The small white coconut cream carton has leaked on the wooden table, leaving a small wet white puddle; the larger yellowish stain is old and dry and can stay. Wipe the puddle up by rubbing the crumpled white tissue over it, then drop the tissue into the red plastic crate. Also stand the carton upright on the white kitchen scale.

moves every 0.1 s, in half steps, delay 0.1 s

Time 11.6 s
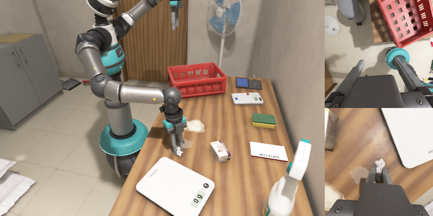C535 R509658395508598484409501458015e440594423 L518581573500600500473500404080e482547623

hold
hold
hold
R496506502
R491506508500502503500
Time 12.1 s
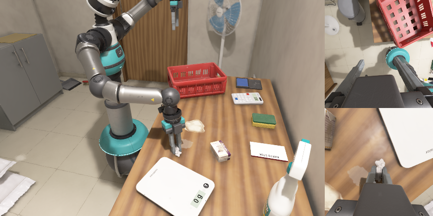C535 R509658395508598484409501458015e439594423 L518581573500600500473500404080e482547623

R488506518
R492506527
R497506529
R506506528 L500500500
R514506527
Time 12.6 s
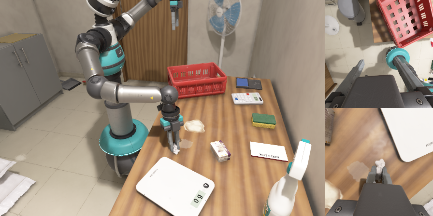C535 R507658398507598483408499460015e437595422 L518581573500600500473500404080e482547623

R522506528
R529504528
R533504529
R536504526
R536502526
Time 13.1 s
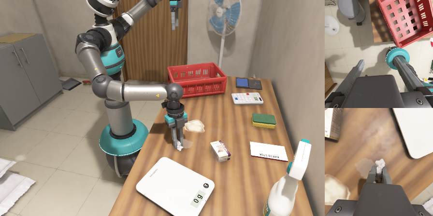C535 R513658404506598484409499460014e443596425 L518581573500600500473500404080e482547623

R528502520
hold
R509502508
hold
hold
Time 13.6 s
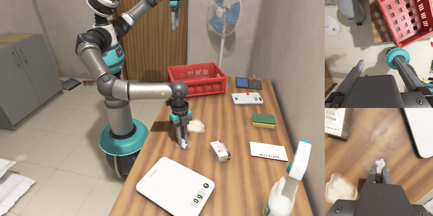C535 R516658406506599484409499459015e446596426 L518581573500600500473500404080e482547623

hold
R503476505
R504448514503498500500
R508434537503500503500
R515438568503500503500
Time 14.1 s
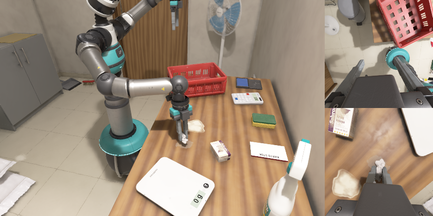C535 R516651408506599485409500459015e445594426 L518581573500600500473500404080e482547623

R520446587503500503500
R519454592504500501500
R519458595504500501500
R520460596e538488523
R522460594503500503500e543480527
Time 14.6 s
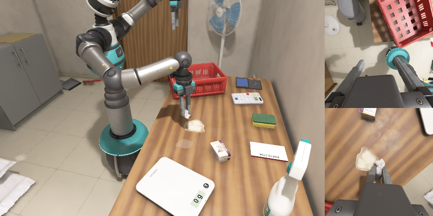C535 R522636435505599488409500459015e454590430 L518581573500600500473500404080e482548623

R519460595504500501500e543472527
R519460595504500501500e538460526
R519460595504500501500e539450528
R520462596504500501500e539448534
R520466596504500501500e542456544 Le499502502
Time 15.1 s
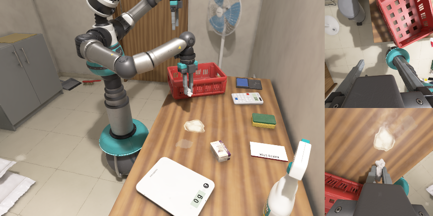C535 R527626459504600491409500459015e463582437 L518581573500600500473500404080e482547623

R521474599504500501500e541462551 Le501500498
R521482602504500501500e542474557
R521490602504500501500e540484563
R523496603504500501500e537492568
R523500603504500501500
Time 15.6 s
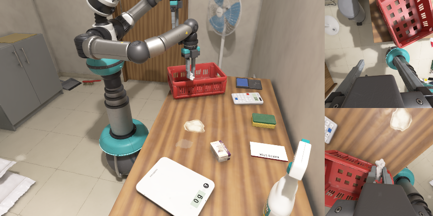C535 R533620490502600496409500459015e477573456 L518581573500600500473500404080e482547623

R523500603504498501500
R519512597504498501500
R518526586504500501500
R514550560
R508568532503500500510
